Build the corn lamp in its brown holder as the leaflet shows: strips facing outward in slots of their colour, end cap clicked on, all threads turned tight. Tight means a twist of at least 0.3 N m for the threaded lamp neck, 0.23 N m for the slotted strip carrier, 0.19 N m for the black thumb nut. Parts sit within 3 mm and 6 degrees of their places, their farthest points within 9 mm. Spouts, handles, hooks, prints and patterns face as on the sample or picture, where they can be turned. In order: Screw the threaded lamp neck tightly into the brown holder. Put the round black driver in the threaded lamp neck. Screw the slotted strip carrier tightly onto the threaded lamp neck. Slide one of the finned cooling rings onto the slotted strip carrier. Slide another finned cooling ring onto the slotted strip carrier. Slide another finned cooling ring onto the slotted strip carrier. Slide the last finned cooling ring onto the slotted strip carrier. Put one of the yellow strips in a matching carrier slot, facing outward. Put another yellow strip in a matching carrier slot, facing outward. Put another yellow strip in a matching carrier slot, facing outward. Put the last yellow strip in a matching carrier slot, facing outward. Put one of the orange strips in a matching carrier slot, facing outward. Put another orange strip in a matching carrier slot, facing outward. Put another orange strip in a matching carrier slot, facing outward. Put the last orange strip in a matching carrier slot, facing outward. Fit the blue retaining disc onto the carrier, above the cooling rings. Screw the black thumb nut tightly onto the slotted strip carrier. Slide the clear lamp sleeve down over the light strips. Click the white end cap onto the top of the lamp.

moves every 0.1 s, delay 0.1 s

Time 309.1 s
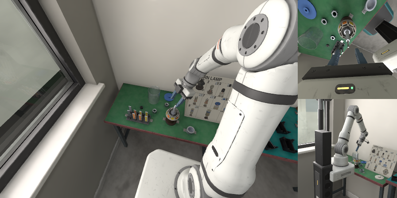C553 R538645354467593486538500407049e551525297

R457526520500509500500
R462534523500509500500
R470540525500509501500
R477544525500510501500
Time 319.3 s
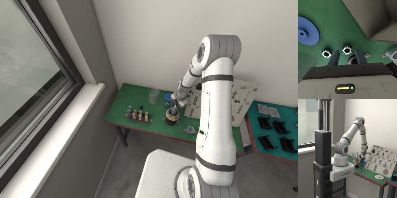C553 R550696373491599492564499424050e553555334

R500509500
hold
hold
R500499499500500500460
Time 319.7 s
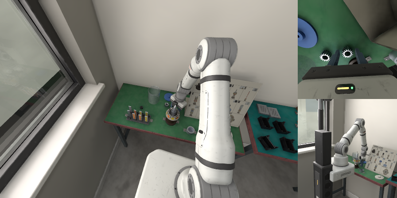C553 R550699373491599492564500424050e553558336

R500500499500500500460
R500500500500500500460
R500500500500500500460
hold
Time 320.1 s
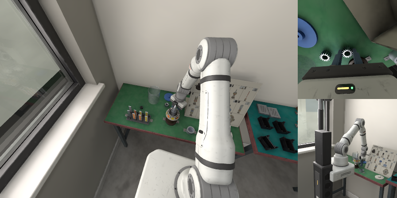C553 R550699373491599492564500423032e553558336

hold
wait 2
R500486500
R500472500
R500455500
